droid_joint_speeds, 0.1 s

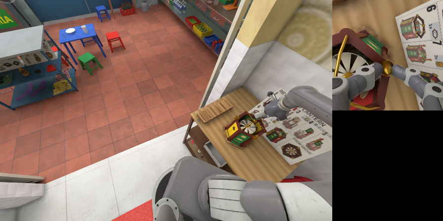R joints 70 63 70 103 129 -67 -80, 624 -204 198, 16 3 -99, 53 -85 6, 12, tips 0 -19 175, 30 100 175, 0 16 177, -30 98 176. Torso joints 859. Base. Camera 22 184 925, 47 22 -86, 41 -91 -1

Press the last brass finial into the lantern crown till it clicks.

[0.02, -0.03, 0.03, 0.01, 0.04, -0.02, -0.01, 1.00, 0.000, -0.100, 0.050, 0.000, 0.000, 0.000, 0.000, 0.150, 0.080, 0.000, 0.000, 0.000, 0.000, 0.000, 0.000, 0.00]
